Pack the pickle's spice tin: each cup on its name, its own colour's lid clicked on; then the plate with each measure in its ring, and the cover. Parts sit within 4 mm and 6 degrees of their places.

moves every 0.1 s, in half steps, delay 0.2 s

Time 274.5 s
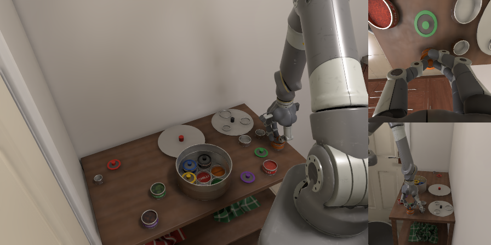C541 R592700464503600503469498595010t500484675i530505674m500518678r470595676e578545414

hold
hold
hold
R501512498
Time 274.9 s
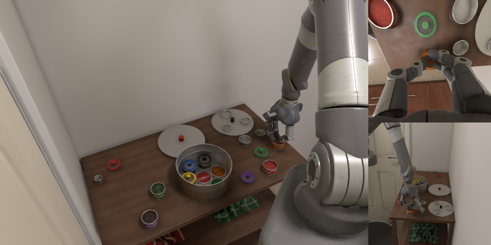C541 R592700464499600502469498595010t500484675i530505674m500518678r470595676e583546414

R501524498
R500524500t500512495m500486495
hold
hold
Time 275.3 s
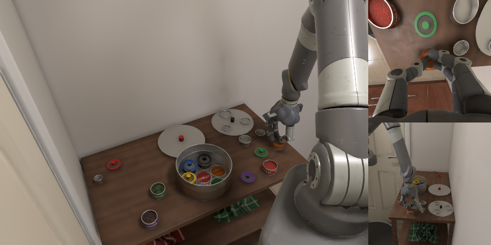C541 R592701464499600502469497595009t500485674i530505674m500518678r470595676e583546415

R496494499
R489468494
R461448480503500499500
R432440465503500497500
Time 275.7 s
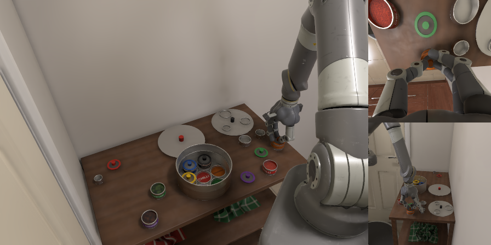C541 R591700464499600502469498595010t500485674i530505674m500519678r470595676e582544413

R410444455501500496500
R400450452501500496500
R399454449502500494500
R398456446
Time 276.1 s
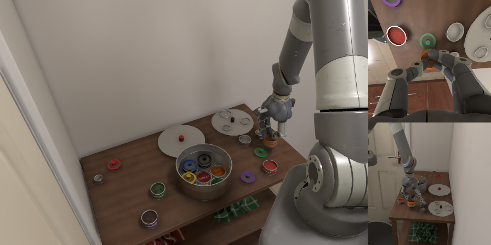C541 R575687456501600504469497595010t500485674i530505674m500519679r470595676e568532401

R396462446501500496500
R397466448501500496500
R396472448501498496500
R397478448501498496500
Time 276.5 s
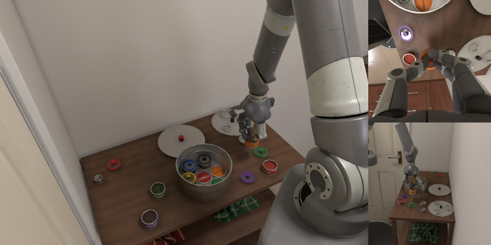C541 R550677443505600506469495595010t500485674i530505674m500519679r470595676e552524387

R408488454501500496500
R424496462501500496500
R444504472
R462508480
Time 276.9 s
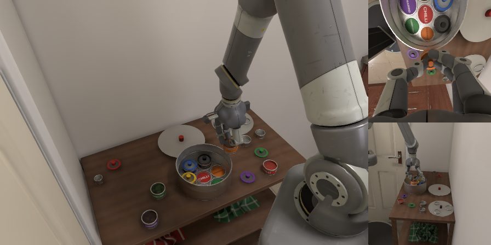C541 R530674432508599508468495595010t500485674i530505674m500519679r470595676e541522377

R480506491500500500500
hold
hold
hold
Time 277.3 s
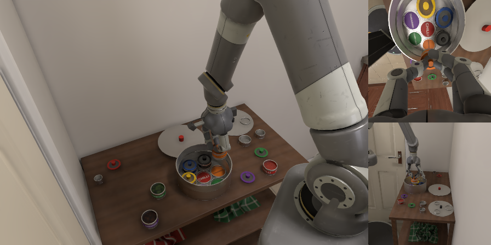C541 R525675430508599508468495595010t500485674i530505674m500519679r470595676e537523375

R502528501
R503558499503500499500
R500576500
R498578499
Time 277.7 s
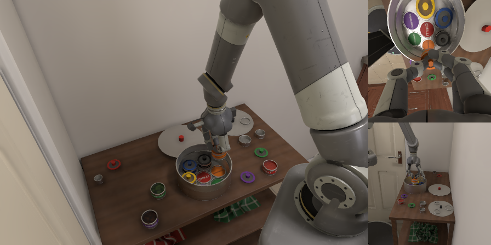C541 R525680430508599509469494595010t500485674i530505674m500519679r470595676e534526379

R503566499
R503548499
R500526500
R496512499
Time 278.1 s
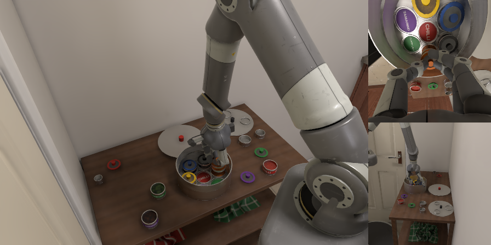C541 R525696430509599509468494595010t500485674i530505674m500519679r470595676e527536388

R496504499
R498502499499500502500
R502502501497500508500t500510496m500483494
R506504502496500511500
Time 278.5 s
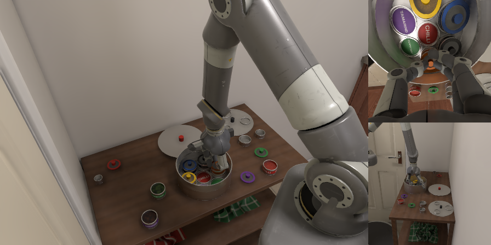C541 R525698430509599509469494595010t500485674i530505674m500519679r470595676e527537389

R509506503496500511500
R508506503496500511500
R504504501
hold
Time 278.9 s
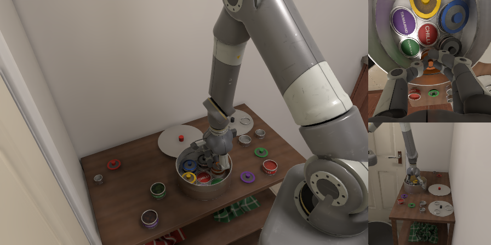C541 R526700430501600506469494595010t500485675i530505674m500518679r470595676e537537397

hold
Rt500508497m500488496
Rt500503499m500496499
R499500502496502501500t500499500i500501500m500501500
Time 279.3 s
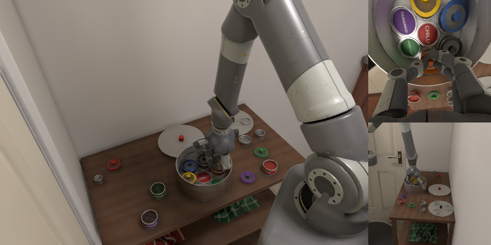C541 R526700430500600506469494595010t500485675i530505674m500518679r470595676e538537397

R498494506494502500500t500498500i500502500m500502500
R498472506496500501500t500496500i500504500m500503500
R501446503498500499500t500496500i500505501m500503500
R515420505499504497500i500508501m500501499r500507497
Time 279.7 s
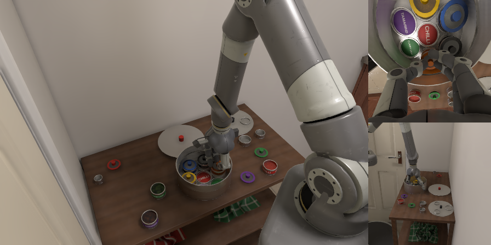C541 R526697431499600503470497595014t500483675i530507674m500521679r470595676e540535397

R531414513499510497500t500496500i500510502r500517491
R563446533499520497500t500496501i500509503r500522486
R593488548499530497500i500507503r500519487
R604522554498532495500r500513490
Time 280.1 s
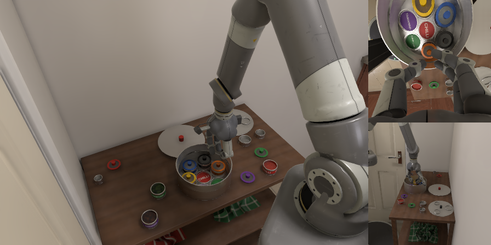C541 R530682433501600503475497597019t500479675i530515675m500522678r470606671e547526388

R602538554498532495500i500503501r500508494e532534558
R597548550499532496500
R594552546499530496500r500502498
R579548541499524496500r500501499
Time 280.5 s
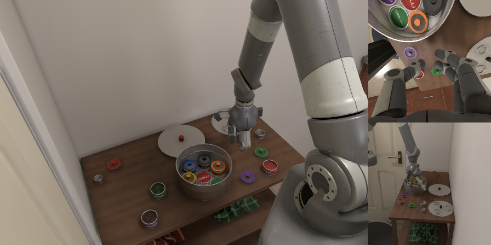C541 R553687445504600500499500600021t500477676i530521678m500522678r470623658e555532400

R564542534501520498500
R547532523501516498500
R533522514501510498500
R514510507
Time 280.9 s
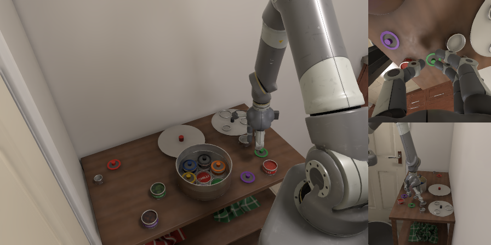C541 R570698454506600498519501598021t500477676i530521678m500522678r470625657e560541410

R504504501501502498500
hold
hold
hold
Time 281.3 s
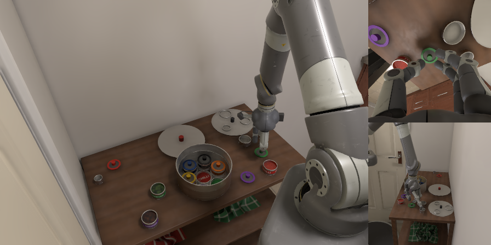C541 R572700454507600498521500598021t500477676i530521678m500522678r470625657e560543411

hold
R499518502
R499534502
R499534502
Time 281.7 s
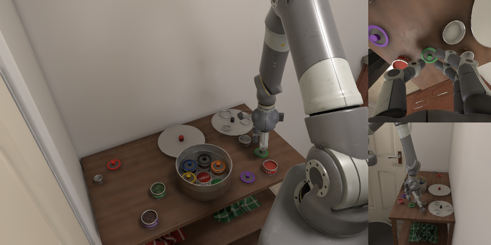C541 R572702455507600498521500598021t500477676i530521678m500522678r470625657e560544412

R500524500t500504500i500496500m500496500
R501514498t500505500i500495500m500495500
R500504500502500501500t500505500i500495500
Rt500505500i500495500m500495500
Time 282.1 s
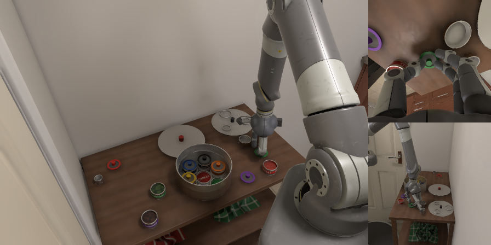C541 R572707455507600498521500598016t500479676i530519678m500519678r470625657e560548415

Rt500502499i500498499m500498499
R500502500t500507497i500495498m500494498r500495504
R500498500t500511495i500492496m500491496r500493506
R499482497t500509496i500493497m500492497r500493506
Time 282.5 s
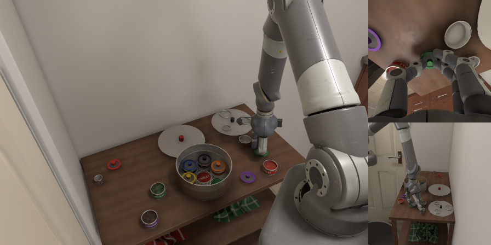C541 R572707455507600499521500598012t500482675i530516678m500517678r470622659e560548415

R493460495t500508497i500494498m500493497r500492506
R471434485t500507497r500492506
R446420474499500497500r500492506
R417424464499500496500t500508497m500492497r500492505
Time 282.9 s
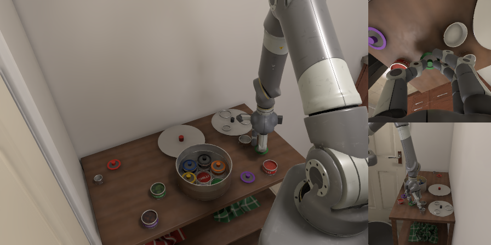C541 R570699454507600499521500598011t500483675i530515678m500517678r470614666e558541410

R399436455499500496500t500509496i500493497m500491497r500492505
R390450450498500495500t500511496i500492497m500490497r500493504
R387460449498500495500i500491496m500489496r500492504
R385468448498500495500t500512495
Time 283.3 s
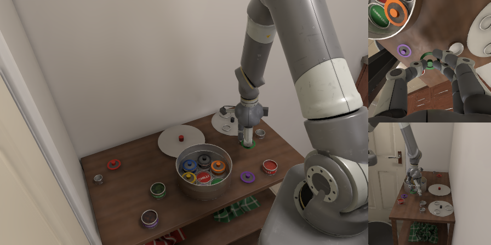C541 R549684444510600499521499598011t500483675i530515678m500517678r470605672e544531394

R383474447498498495500i500491496m500488496r500494503
R383480447499498496500r500495502
R381486447499500496500
R381492447498500495500
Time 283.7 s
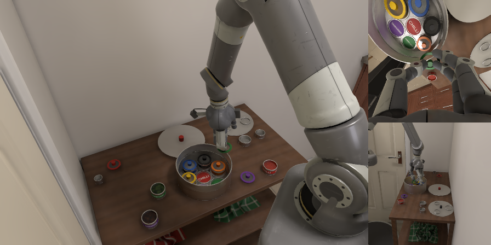C541 R524678433513599499520498598010t500483675i530515678m500517678r470597675e531528380

R383500447498500495500
R383506447499500496500
R383512447
R385522448499500497500
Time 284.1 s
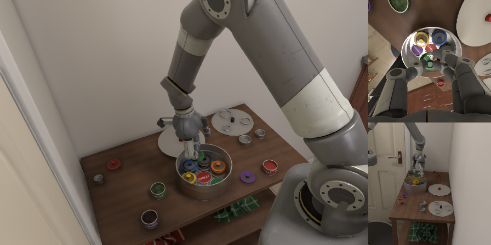C541 R494678419518598498520498598010t500483675i530515678m500517678r470595676e518531370

R390532452499500496500
R408544461
R430552469500500500500t500509497i500492497m500490497r500499500
R460550481t500511496i500491496m500489496
